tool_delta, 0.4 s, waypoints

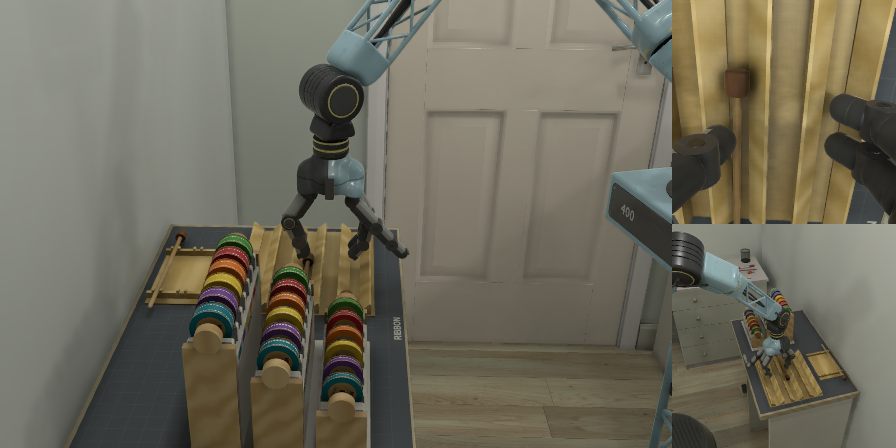R -9 671 1265, -1 100 0, 100 1 -3, 65, tips 0 -48 176, 30 40 178, 0 41 178, -30 123 159. Base. Camera 727, 0 44 90, 100 0 0

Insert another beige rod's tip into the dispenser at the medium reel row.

R503504511500500500495t500505500i500500500m500499499r500501499 B500500500
